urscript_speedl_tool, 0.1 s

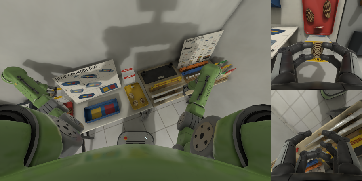R 400 662 331, 0 100 0, -97 0 26, 26, tips 18 -21 146, 18 22 146, -18 17 145, -18 22 97. L -632 668 310, 2 100 0, -94 2 -34, 19, tips 18 19 131, 18 -16 130, -18 -16 130, -18 18 130. Base. Head 0 62. Camera 823, 0 88 47, 100 0 0

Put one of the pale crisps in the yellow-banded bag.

speedl(in_tool([0.000, 0.000, 0.000, 0.00, 0.00, 0.00]), a=5) # right
rq_move(201) # right
set_thumb([0.000, 0.000, 0.000]) # right
set_index([0.000, 0.000, 0.000]) # right
set_middle([0.000, 0.000, 0.000]) # right
set_ring([0.000, 0.000, 0.000]) # right
speedl(in_tool([-0.109, 0.036, 0.082, 0.00, 0.00, 0.00]), a=5) # left
rq_move(247) # left
set_thumb([0.000, 0.000, 0.000]) # left
set_index([0.000, 0.000, 0.000]) # left
set_middle([0.000, 0.000, 0.000]) # left
set_ring([0.000, 0.000, 0.000]) # left
set_base([0.000, 0.000, 0.00])
set_head([0.00, 0.00])
